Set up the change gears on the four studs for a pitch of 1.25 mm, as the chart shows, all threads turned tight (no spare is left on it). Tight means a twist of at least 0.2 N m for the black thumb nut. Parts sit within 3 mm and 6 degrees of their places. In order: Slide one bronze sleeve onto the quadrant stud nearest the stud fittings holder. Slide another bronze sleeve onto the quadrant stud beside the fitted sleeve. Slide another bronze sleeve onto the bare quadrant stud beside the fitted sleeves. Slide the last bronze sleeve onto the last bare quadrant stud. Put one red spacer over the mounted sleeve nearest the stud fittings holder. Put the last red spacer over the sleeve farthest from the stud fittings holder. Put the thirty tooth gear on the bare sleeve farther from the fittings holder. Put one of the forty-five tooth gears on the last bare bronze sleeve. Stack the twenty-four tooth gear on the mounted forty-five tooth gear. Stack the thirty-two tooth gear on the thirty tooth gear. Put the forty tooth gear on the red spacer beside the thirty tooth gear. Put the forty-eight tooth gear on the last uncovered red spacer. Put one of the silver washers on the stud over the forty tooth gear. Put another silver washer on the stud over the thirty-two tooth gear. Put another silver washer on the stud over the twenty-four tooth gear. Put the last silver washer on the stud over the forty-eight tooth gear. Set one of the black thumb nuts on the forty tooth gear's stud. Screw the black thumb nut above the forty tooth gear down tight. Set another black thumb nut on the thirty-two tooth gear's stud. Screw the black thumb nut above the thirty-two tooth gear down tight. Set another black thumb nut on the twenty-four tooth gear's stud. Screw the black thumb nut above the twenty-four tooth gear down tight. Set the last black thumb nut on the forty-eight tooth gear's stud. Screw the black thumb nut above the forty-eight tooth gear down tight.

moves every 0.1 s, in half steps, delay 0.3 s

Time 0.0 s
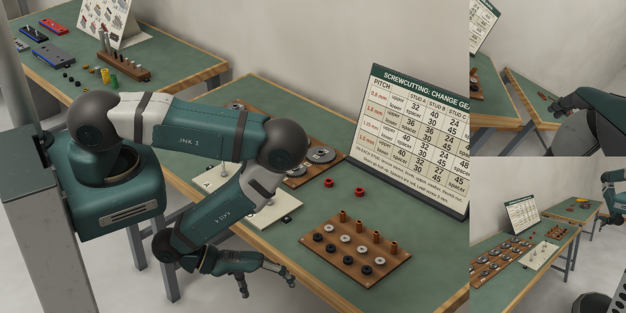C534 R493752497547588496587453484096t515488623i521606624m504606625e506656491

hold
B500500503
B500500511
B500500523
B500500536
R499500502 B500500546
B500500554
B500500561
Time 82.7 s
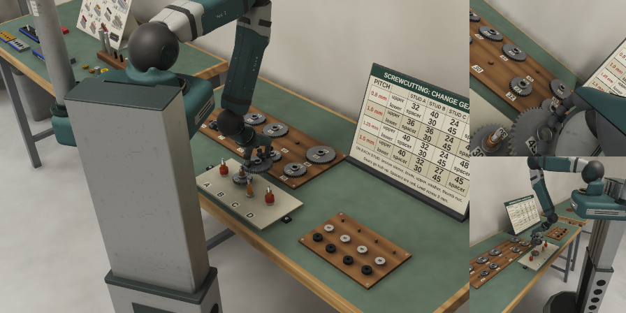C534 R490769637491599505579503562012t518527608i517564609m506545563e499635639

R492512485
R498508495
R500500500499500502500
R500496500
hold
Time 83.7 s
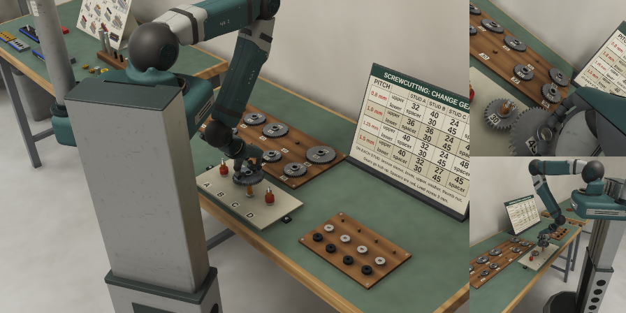C534 R484771627491599506581504558012t518527608i517564609m506545563e502643636

R500522500
R500522500
R498516499500500500500
R500512500500498500500
R500514500498496499500
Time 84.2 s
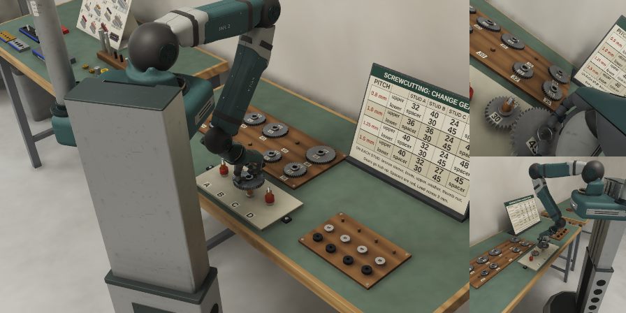C534 R484776627491599509583502556012t517527608i517564609m506545563e502648636

R500518500496494498500
R500518500495492497500
R500516500497492496500
R500514500
R500514500500498500500
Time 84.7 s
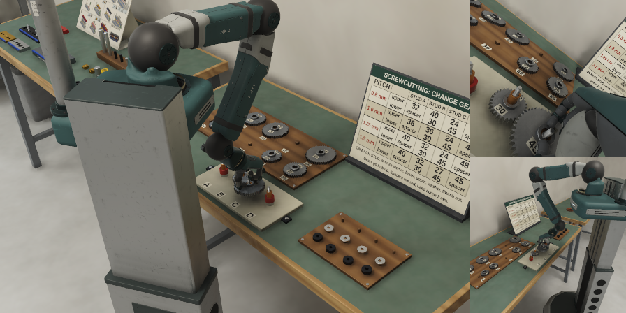C534 R484781627492599506581503558012t517528608i517564609m506545563e501653636

R500516500
R500510500
R500502500500500500500
hold
hold
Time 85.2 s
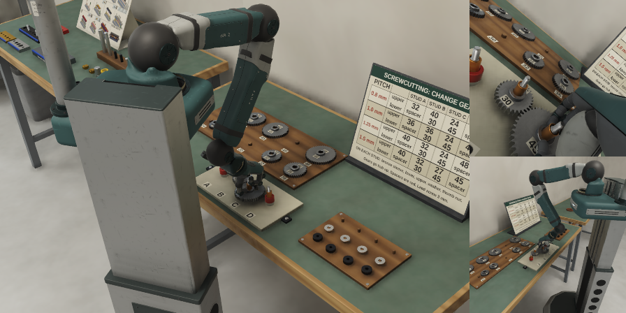C534 R484786627493600505579502561012t517528608i517564609m506545563e501658636

R500504500t500511495i502488495
Rt500501500i500499500
Rt500498500i500502500
Rt499495500i499504500
R500502500t499491500i499509499m500499503
Rt499492500i499510499m500500506
Rt500494499m500499507
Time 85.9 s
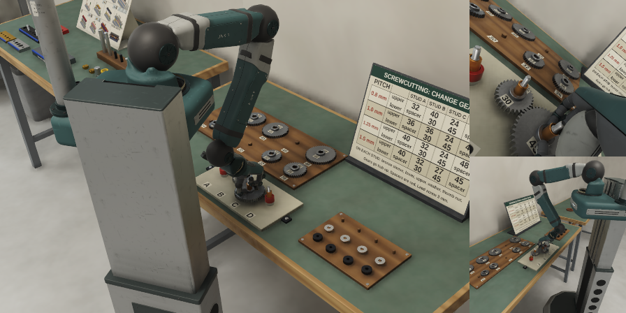C534 R484786627493600505579502561013t517527608i517565609m506545563e501658636

Ri500505499m500500506
R500494500t500502499i500499500m500500507
R500480500499496497500t500504499i500497500m500500508
R501460503498494495500t500504500
R500440500498492495500m500500502
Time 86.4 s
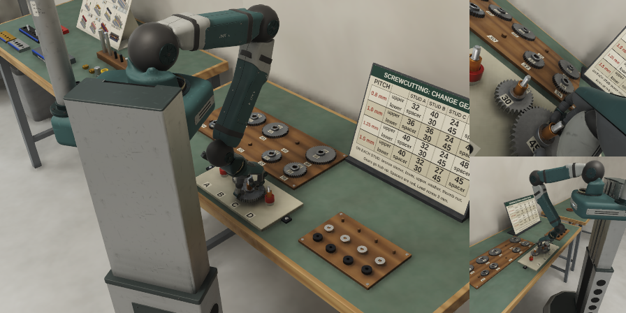C534 R484786627493600505580502561028t516517607i516576607m506543568e501658636

R496432512498488495500m500500499
R489434535499482497500
R480454562499476497500t500499500
R475480581499468497500
R472496593499466497500
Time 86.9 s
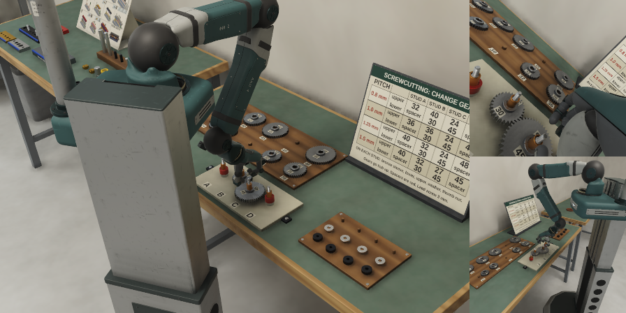C534 R484774628497600504575500566022t516521607i517573607m506543576e500647638

R469500598501468498500
R468500600502470496500
R468500600502472496500
R468502600501476498500
R468504600501478498500
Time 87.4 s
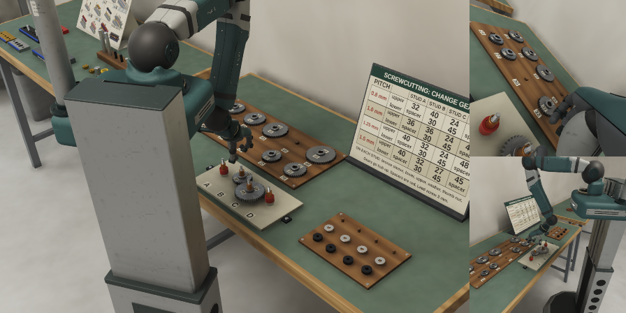C534 R478768649499600502554499584023t516520607i517573607m506543575e484634651

R468506600501480498500
R468508600501482498500
R469510598500484500500
R470512597500486500500
R469514598502488501500
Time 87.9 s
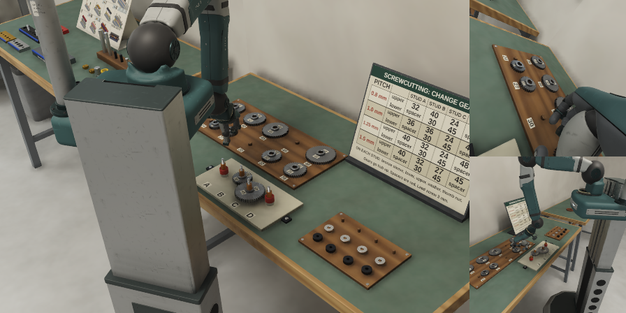C534 R470769677501600503533497594023t516520607i517573607m506543575e468629657

R469514598502490501500
R470518597502490501500
R471522595502490501500
R472530591500492500500
R472538587500492500500
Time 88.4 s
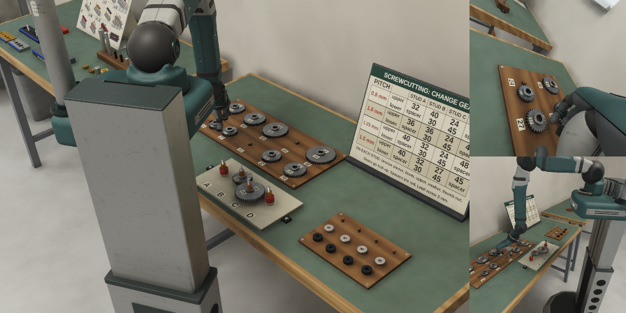C534 R463772704501600502521497598023t516520607i517573607m506543575e458633661

R479538570502494501500
R485532548
R491520527502498501500
R497508510
hold
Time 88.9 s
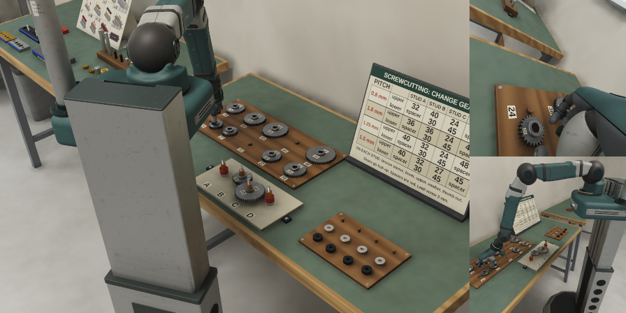C534 R456781728500600502513498599023t516520607i517573607m506543575e451649662

hold
hold
hold
R502514501
R504528502
R502528501
